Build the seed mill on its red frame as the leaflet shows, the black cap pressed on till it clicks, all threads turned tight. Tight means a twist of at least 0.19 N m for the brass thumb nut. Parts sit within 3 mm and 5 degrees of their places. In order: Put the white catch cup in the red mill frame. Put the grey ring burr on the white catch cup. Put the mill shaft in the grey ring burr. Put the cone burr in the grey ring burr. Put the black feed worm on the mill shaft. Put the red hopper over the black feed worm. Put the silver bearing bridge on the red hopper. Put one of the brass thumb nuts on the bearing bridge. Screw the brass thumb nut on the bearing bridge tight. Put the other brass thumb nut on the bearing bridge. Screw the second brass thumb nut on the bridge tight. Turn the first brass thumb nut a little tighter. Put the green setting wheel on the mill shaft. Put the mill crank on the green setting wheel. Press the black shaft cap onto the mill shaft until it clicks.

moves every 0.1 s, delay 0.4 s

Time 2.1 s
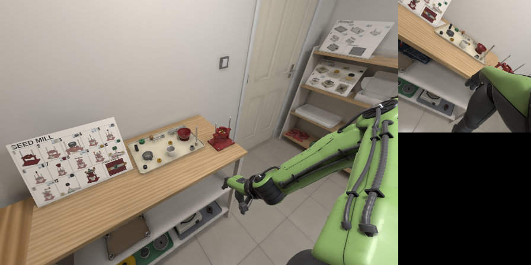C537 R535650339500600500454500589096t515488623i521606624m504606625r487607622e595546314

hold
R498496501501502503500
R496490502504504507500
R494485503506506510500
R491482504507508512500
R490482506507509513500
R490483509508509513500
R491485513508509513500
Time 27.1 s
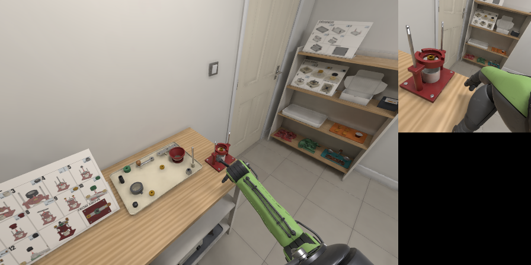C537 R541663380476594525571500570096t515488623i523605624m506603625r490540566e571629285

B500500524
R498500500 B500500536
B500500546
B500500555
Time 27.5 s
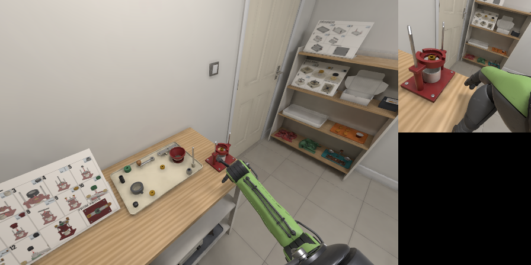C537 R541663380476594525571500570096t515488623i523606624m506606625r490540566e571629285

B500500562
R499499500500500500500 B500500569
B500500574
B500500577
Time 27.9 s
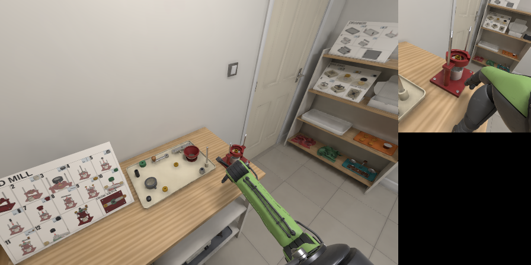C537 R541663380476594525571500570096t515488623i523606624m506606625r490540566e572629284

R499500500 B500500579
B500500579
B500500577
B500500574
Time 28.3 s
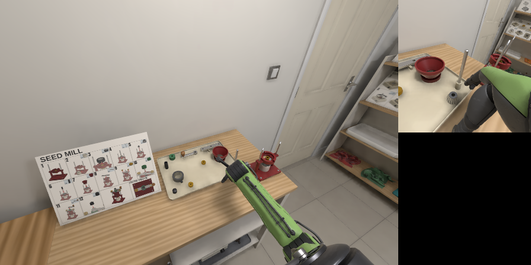C537 R540663380475594525571500570096t515488623i523606624m506606625r490540566e573629283

B500500569
B500500562
B500500554
B500500546
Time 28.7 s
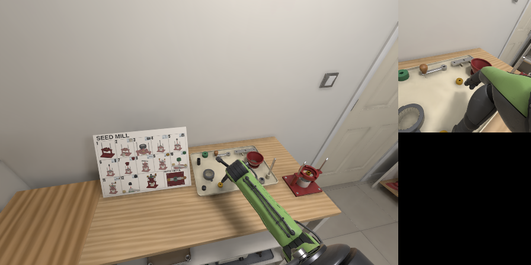C537 R540663380475594525571500570096t515488623i523606624m506606625r490540566e573629283

R501500500 B500500535
B500500524
R501500499 B500500513
R501500499
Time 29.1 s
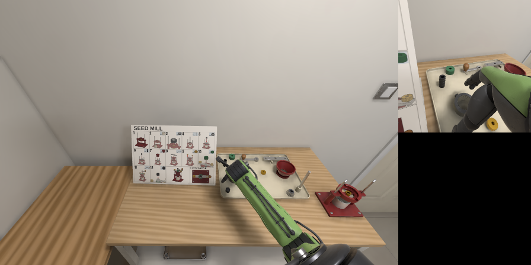C537 R541663380476594525571500570096t515488623i523606624m506606625r490540566e572629284

hold
hold
hold
hold
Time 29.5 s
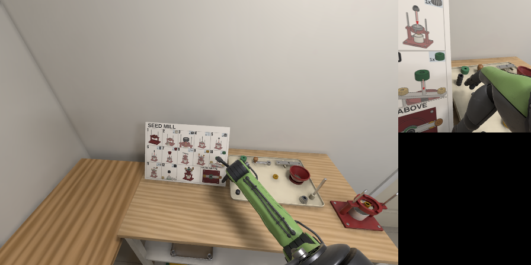C537 R541663380476594525571500570096t515488623i523606624m506606625r490540566e571629285

R510495503496502496500t500508501i500492501m500491500
R520489507492504491500t500511501i500488501m500488500
R526485508490506489500t500514501i500487501m500488500
R529484506489507489500t500503500i501500500m500499500
R528485504488506490500t500508501i500497500m500497500r500500498
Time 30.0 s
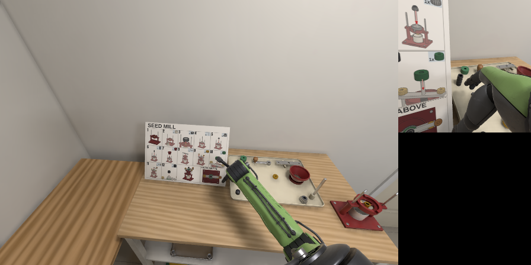C537 R541663380476594525571500570096t515488623i523606624m506606625r490540566e571629285

R525490501489504492500t500502500i500501500m500499500r500500499
R518504499492500494500t500509500i500495500m500495500r500500499
R510518499495496497500t501512500i500495501m500494500r500500497
R504523499498494499500t500500499i500496500m500496500r500500501
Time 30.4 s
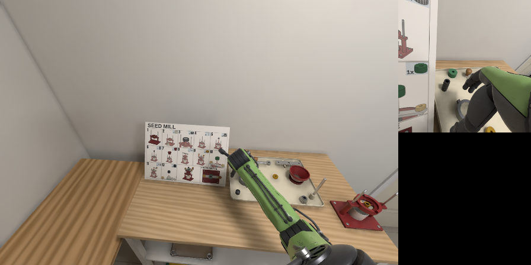C537 R552658382491599513577499564079t515501624i523594626m506594625r490540566e570624294

R501520499500494499500t500502500m500497500r500500501
R500511499500496500500t500493500m501500500
Rt500496500r500500501
Rm500501500
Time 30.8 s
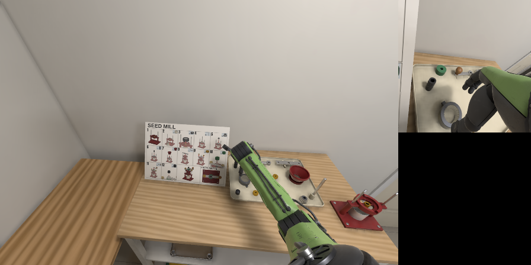C537 R560659382500600500577500564068t515508625i524591626m506591625r490540565e570622298

R500500500
R500501500
R500507500500498500500
R500514500500496500500
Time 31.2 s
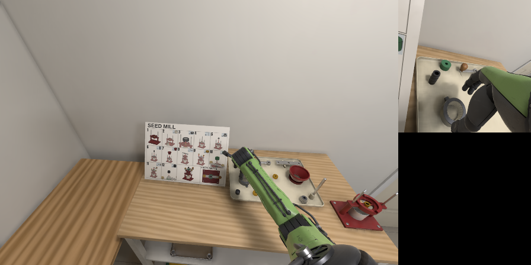C537 R560665382500600500573500568068t515506625i524589626m507589625r490540566e570623296

R500517499500495500500
R500515499500495500500
R500512500500496500500
R499509500500497500500
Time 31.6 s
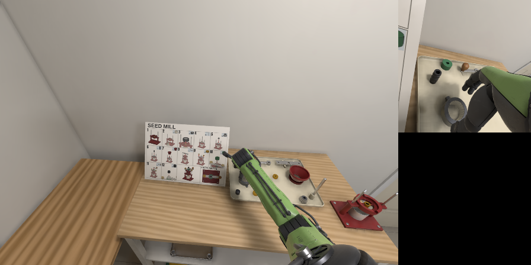C537 R560667382500600500572500570070t515504624i524589626m506589625r490540566e570624295

R499505500
hold
hold
hold
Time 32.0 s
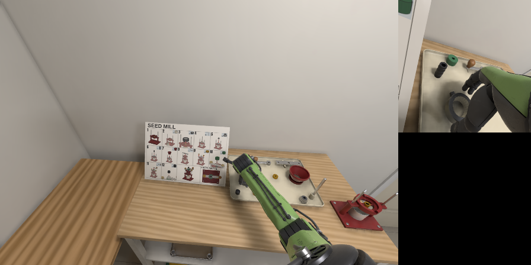C537 R560673382500600500567500574070t515504624i524589626m506589625r490540566e570625293

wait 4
Rt500506500i500496500m500495500
hold
Rm500495500
Rt500505500i500496500m500495500
Rt500504500i500496500m500495500
Rt500504500i500496500m500495500
